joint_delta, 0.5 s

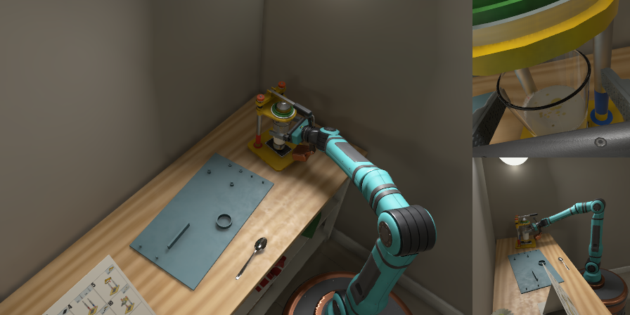R joints 18 -5 121 99 40 66, 742 -78 155, 90 37 -25, 38 -93 0, 105. Base. Camera -181 640 1347, 56 -31 -77, -49 -87 0

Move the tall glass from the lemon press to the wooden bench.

R500500500499500501488 B500500500
